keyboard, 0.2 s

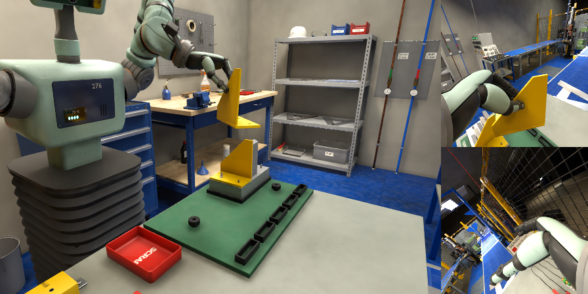R -287 -122 460, 100 7 2, 2 2 -100, 81, tips 13 -10 103, 18 89 104, 3 90 105. L 17 57 623, 46 74 -49, -83 16 -54, 0, tips 12 -33 104, 18 -45 106, 4 -45 105. Base. Camera 401, 0 30 95, 100 0 0

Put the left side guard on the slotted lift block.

L> d12 r22 w35 q14
